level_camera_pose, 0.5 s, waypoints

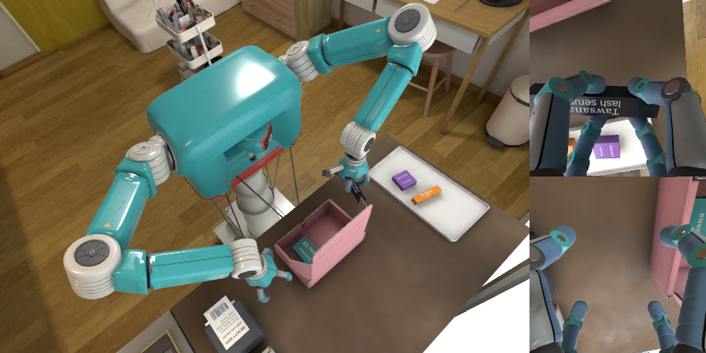R -115 866 252, 12 99 10, 98 -10 -15, 95, tips 0 -55 123, 54 0 123, 0 54 123, -54 0 123. L 150 872 539, 1 100 0, -91 0 41, 29, tips 0 21 123, 23 0 123, 0 -21 123, -23 0 123. Base. Camera 1739, -12 82 55, 99 14 0
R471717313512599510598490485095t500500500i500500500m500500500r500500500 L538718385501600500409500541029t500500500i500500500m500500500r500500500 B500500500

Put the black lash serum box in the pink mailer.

R471717313512599510598490485096 L518719361501600500401501514015t500496499i496500498m500505498r506500498
